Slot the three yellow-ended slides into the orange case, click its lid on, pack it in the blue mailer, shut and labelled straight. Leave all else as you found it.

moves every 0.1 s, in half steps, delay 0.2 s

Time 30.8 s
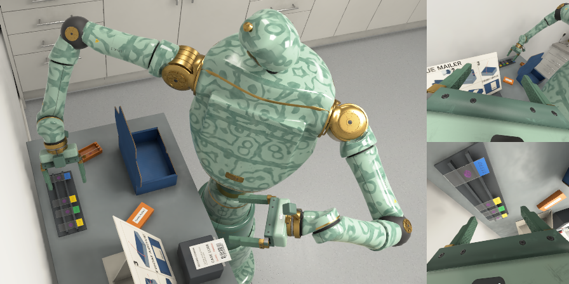C553 R430844437522585453593495535096e439741503 L553757376408535518522507597110e665770385

R495528496
hold
hold
R501500503
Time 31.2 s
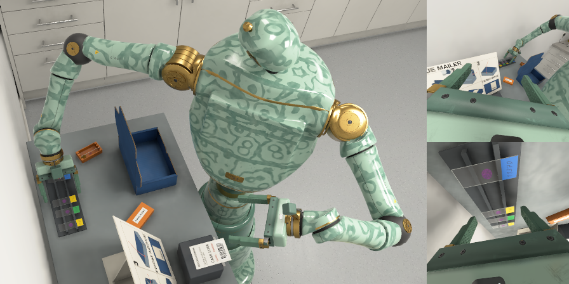C553 R428851435521585451592500540096e439749503 L553757376408535518522507597110e665770385

hold
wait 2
R500510504500502500492
R500520506
R500520504
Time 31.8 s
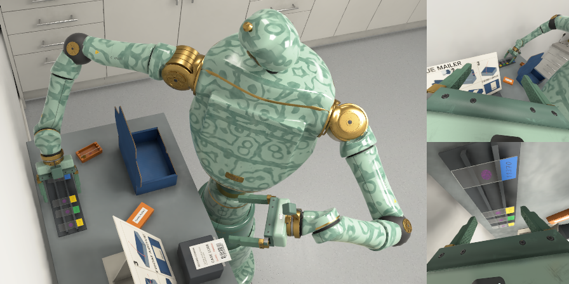C553 R428851435520585451592500539096e439750503 L553757376408535519522507597110e665770385

R500516500
R500510500
hold
hold
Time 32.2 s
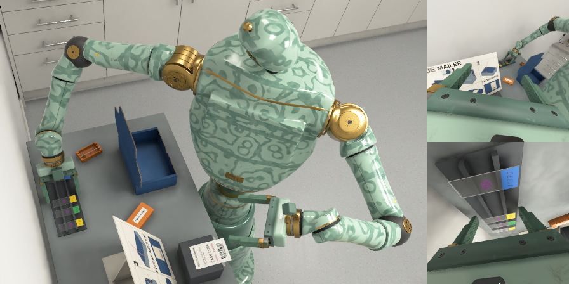C553 R428856435520585451592500539088e440753503 L553757376408535519522507597110e665770385

hold
hold
R500498500500500500484
hold
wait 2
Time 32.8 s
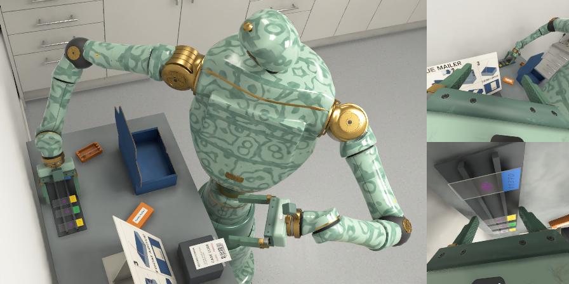C553 R428856436520585451592500539074e440753503 L553757376408535519522507597110e665770385

hold
R502500501500500500496
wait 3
R502472501
R505442504503504499500
R523428519512518492500
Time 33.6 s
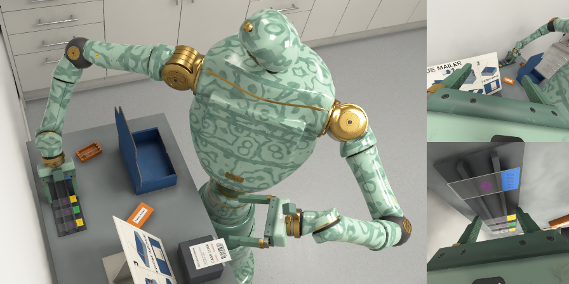C553 R428855436520585451592500538075e439751503 L553757376408535519522507597110e665770385

R540424535520534482500
R548422542524542477500
R552422544526544476500
R554422544526544476500
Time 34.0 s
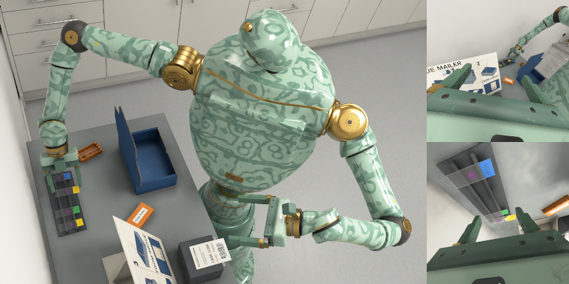C553 R434839441519588456597490521075e439728502 L553757376408535519522507597110e665770385

R556422543526544476500e529398486
R556422543526544476500
R554424544527544474500
R546430548527544474500
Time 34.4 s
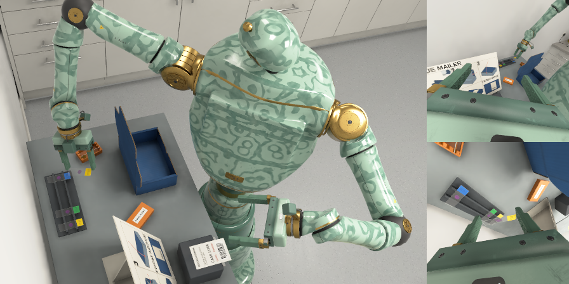C553 R446823450521592467595473484075e446705499 L553757376408535519522507597110e665770385

R536438546525544475500
R517460541517544472500
R497482535508546469500
R481498533503548469500
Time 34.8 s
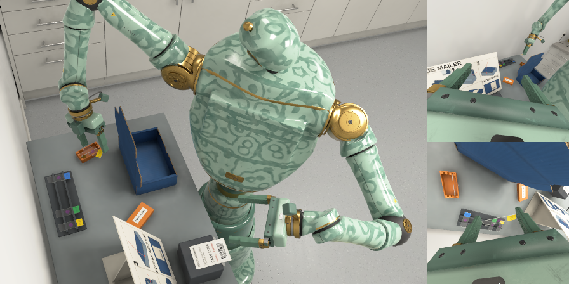C553 R454808460528593476577463448075e454691498 L553757376408535519522507597110e665770385

R472504534503548471500
R472506534503546471500
R472506534504548472500e489530528
R469506535504548472500
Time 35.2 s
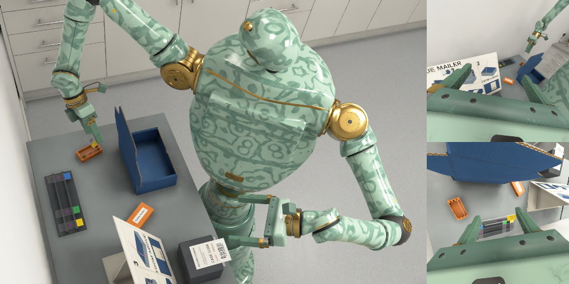C553 R450808468539586466544451425075e452696505 L553757376408535519522507597110e665770385

R469508535503548471500
R471512532503548471500
R474516529504546472500
R482530525508542467500
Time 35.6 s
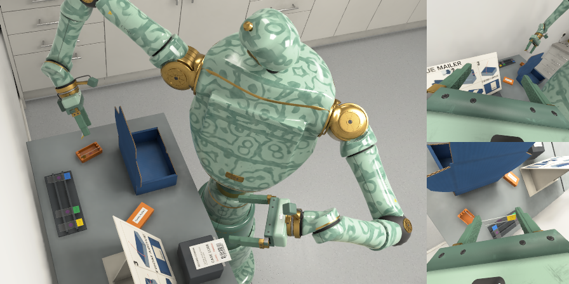C553 R443810475543577453502447415075e450703509 L553757376408535519522507597110e665770385

R491544524513536462500
R498558521513534460500
R503566514514532458500
R506570513515532456500
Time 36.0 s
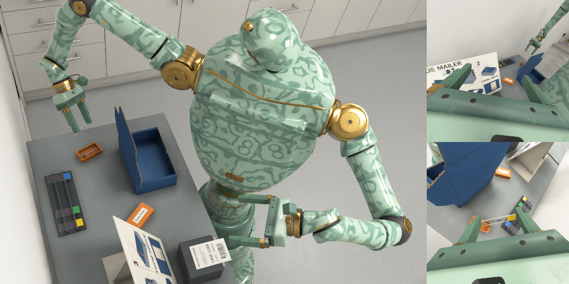C553 R440817481547569445463458417075e443716508 L553757376408535518522507597110e665770385

R508570514516532459500
R508570512516532459500
R506570511513530460500
R503562508510520474500
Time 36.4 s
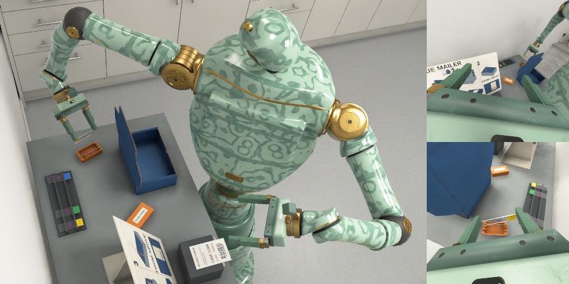C553 R441833484554558439434484427075e440737508 L553757376408535518522507597110e665770385

R501548503504508491500
R502526501
hold
R500500500
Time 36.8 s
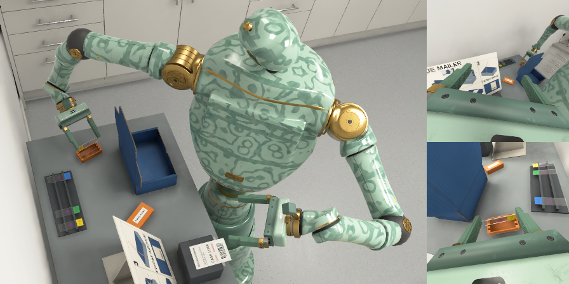C553 R442845485556552435424500435075e441751508 L553757376408535518522507597110e665770385

hold
hold
hold
hold
R502508494
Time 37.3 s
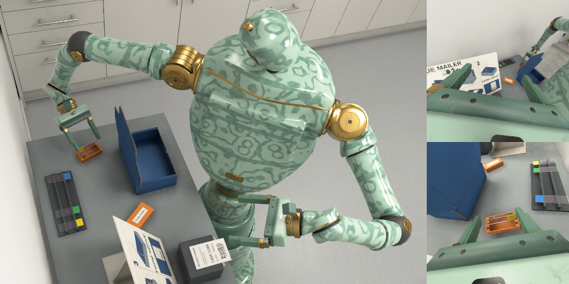C553 R442845485555553436424500435075e441751508 L553757376408535519522507597110e665770385

R504514489503502499500
R504512491
R501504496500500500500
hold
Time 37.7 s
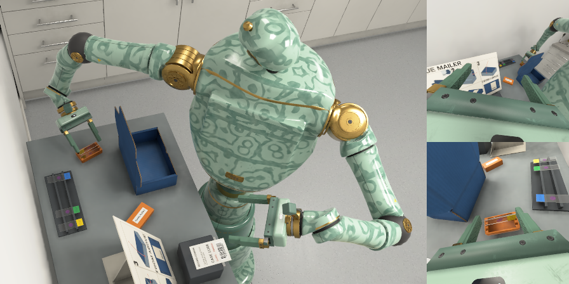C553 R442847483555553436424501435075e441753508 L553757376408535519522507597110e665770385

R500498500
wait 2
R500502500
R499506502
R501508503
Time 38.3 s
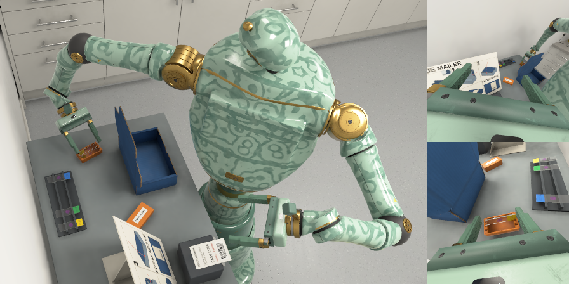C553 R442847483555553436424501435075e441753508 L553757376408535519522507597110e665770385

R502508501
R500508500
R500510500
R502510501
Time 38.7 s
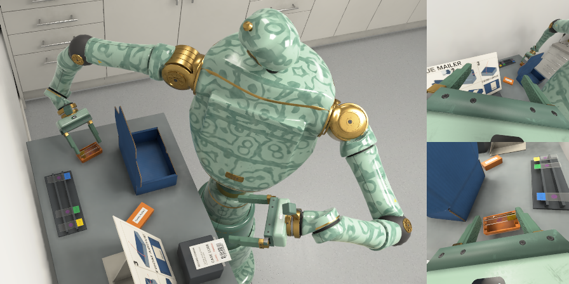C553 R442849483555553436424501435075e442755507 L553757376408535519522507597110e665770385

R500508500
R499508502
R500510500
R502508501
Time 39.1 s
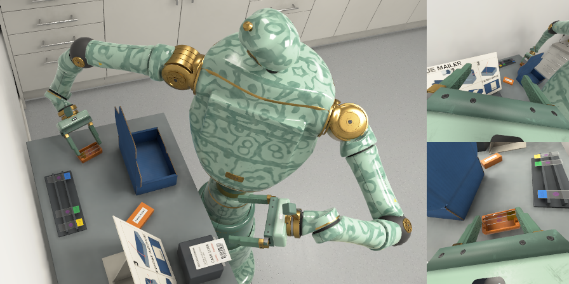C553 R442851483555553436424501435075e442758507 L553757376408535519522507597110e665770385

R500498500
hold
R500498500
hold
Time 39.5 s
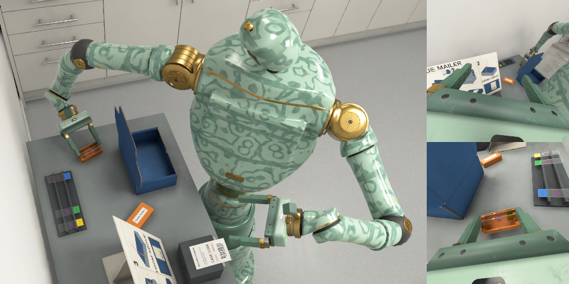C553 R442852483555553436424501435075e442758507 L553757376408535519522507597110e665770385

hold
hold
R500500500500500500516
hold
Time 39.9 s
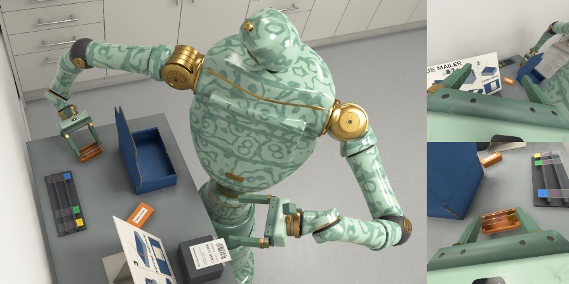C553 R442852483555553436424501435075e442758507 L553757376408535519522507597110e665770385

hold
hold
hold
hold
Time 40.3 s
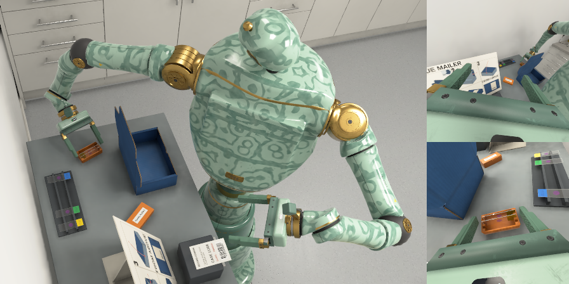C553 R442852483555553436424501435091e442758507 L553757376408535519522507597110e665770385

R501470503500500500505
R499444502499496502500
R498440506496480511500
R498448510490462522500
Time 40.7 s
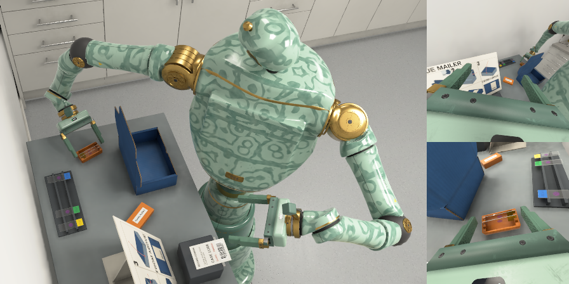C553 R442847484555553436424501435096e441751508 L553757376408535519522507597110e665770385

R498452512486454525500
R495454513486452525500
R494454515488452525500
R494454515488452525500
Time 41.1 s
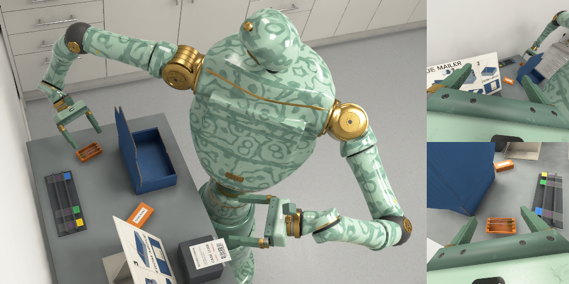C553 R442836485562558448446485417096e440739507 L553757376408535519522507597110e665770385

R492454514488452525500
R494458510488452525500
R496464505488454525500
R500470496485454527500
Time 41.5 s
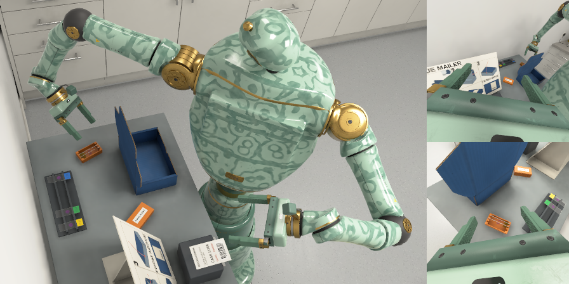C553 R440827489565568466483469406096e441725507 L553757376408535519522507597110e665770385

R506480474477456526500
R514490454472460523500
R520498441467462524500
R523504434467462524500
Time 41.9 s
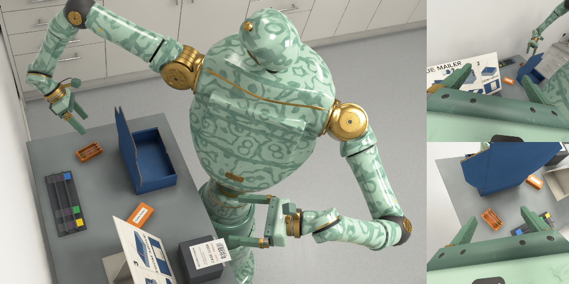C553 R441821485560577477522457412096e443716507 L553757376408535519522507597110e665770385

R522506431467464524500
R523506430467464524500e503506514
R523506430467464524500
R525506430467462524500
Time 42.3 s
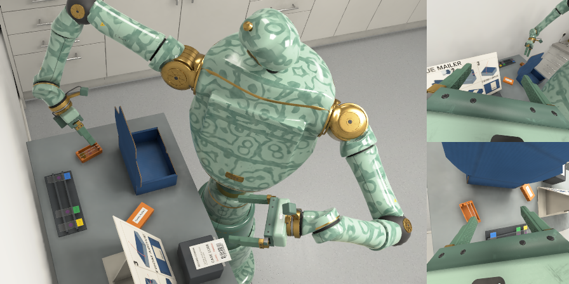C553 R445822471553581474553445436096e444716509 L553757376408535519522507597110e665770385

R525506430467462524500
R521506429465464525500
R513514428467464526500
R500524427470464527500
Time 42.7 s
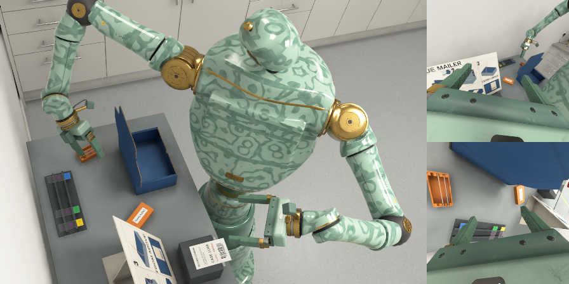C553 R450824455546583468578445469096e443719509 L553757376408535519522507597110e665770385

R483538423473464532500
R467552419476466536500
R459558418477466536500
R457558417477466538500
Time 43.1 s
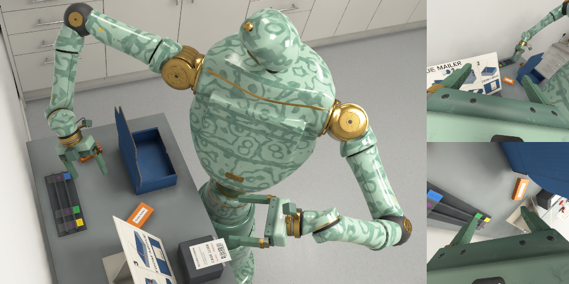C553 R449831438537584461592461504096e439732505 L553757376408535518522507597110e665770385

R457558417475466537500
R459558422477470536500
R471554448486480525500
R485546477493492512500
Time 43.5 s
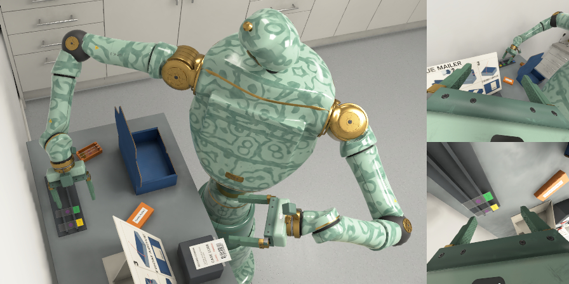C553 R440843420525585454594490533096e439753499 L553757376408535518522507597110e665770385

R495528496
hold
hold
hold
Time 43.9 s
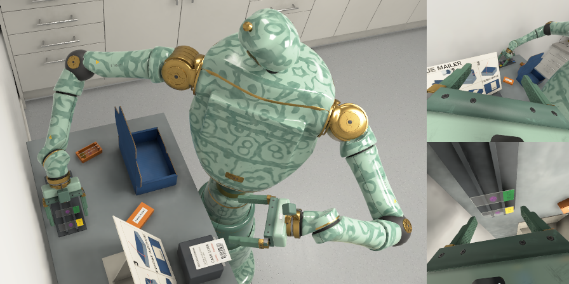C553 R437851415521585451592500539096e440760497 L553757376408535518522507597110e665770385

hold
hold
hold
R498508499500500500492
R498518499
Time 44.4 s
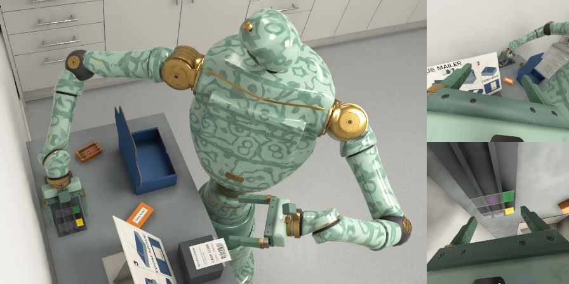C553 R437851415521585451592500539096e440760497 L553757376408535519522507597110e665770385

R498520499
R500516500
R500508500
R502502501
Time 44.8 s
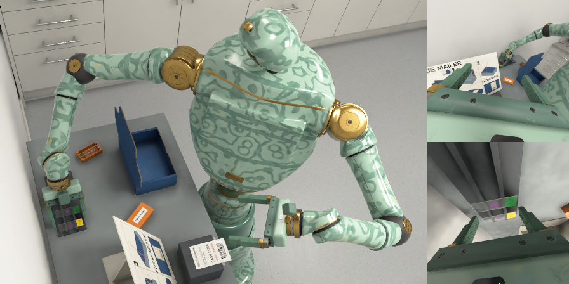C553 R437855415521585451592500539088e441763496 L553757376408535519522507597110e665770385

hold
hold
R499500502500498500484
hold
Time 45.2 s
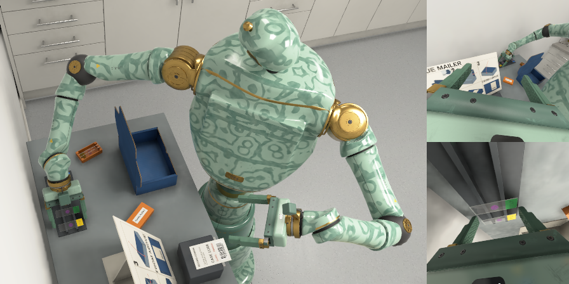C553 R437855415521585451592500539088e441764496 L553757376408535519522507597110e665770385

R500498500500500500500
hold
hold
R500500500500500500496
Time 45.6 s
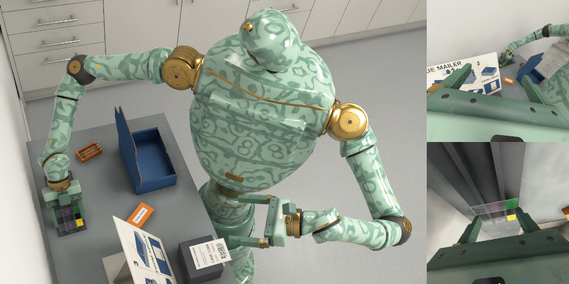C553 R437855415521585451592500540075e441764496 L553757376408535519522507597110e665770385

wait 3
R501472503
R506444507501504498500
R519426524507518488500
R534420545513532477500
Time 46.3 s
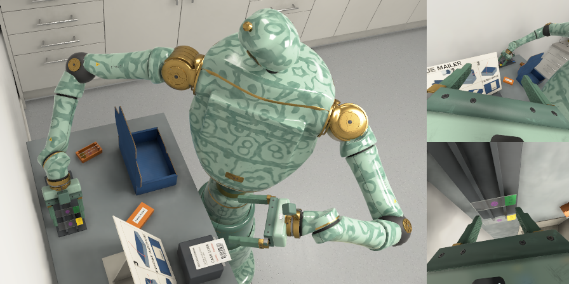C553 R437850415520585451592500538075e440758498 L553757376408535519522507597110e665770385

R543414555517540472500
R546414558518544470500
R548416559518544470500e514390531
R548416559518544470500e524394533
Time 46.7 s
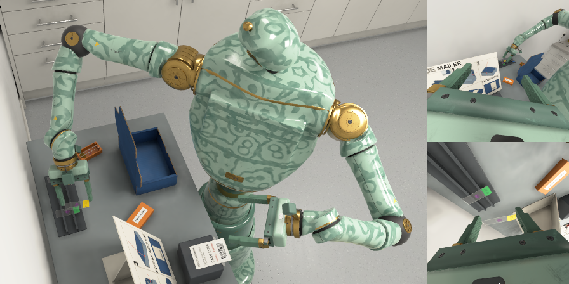C553 R444834424522586454597483514075e439742503 L553757376408535519522507597110e665770385

R545414560517544468500e533398532
R545418560517544468500
R537424559519544469500e547412533
R526436559519542469500e548424527
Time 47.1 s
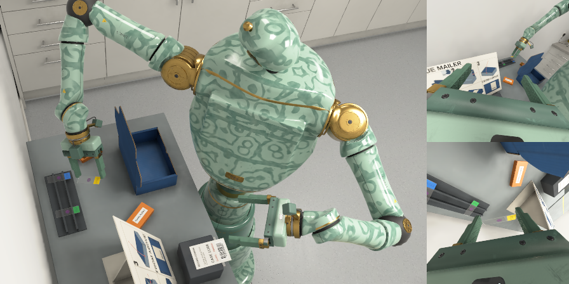C553 R455813439526586457588460474075e446712511 L553757376408535519522507597110e665770385

R508458557519540467500e536454524
R491478552521538463500e520482521
R478490552520536460500
R472496551521536463500
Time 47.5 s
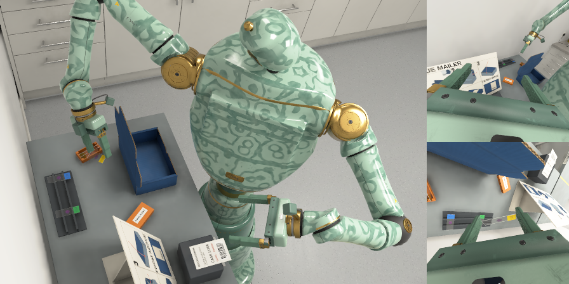C553 R458804450533585460568449447075e453702515 L553757376408535519522507597110e665770385

R470498551520536465500
R471498553523536464500
R472502549521536463500
R474510546520536465500
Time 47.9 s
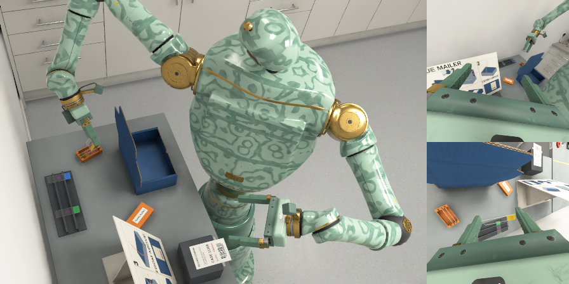C553 R451803463547579462529445422075e454702517 L553757376408535519522507597110e665770385

R479528543520536465500
R483544538517538466500
R486558535517540468500
R488566532517540468500
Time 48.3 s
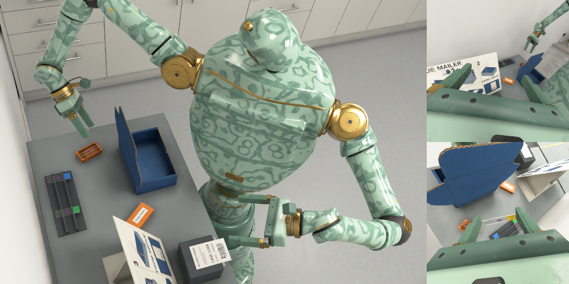C553 R446809472557571457491454412075e449709515 L553757376408535518522507597110e665770385

R489568530517540468500
R489568530517540468500
R489570530517540468500
R489570530517540468500
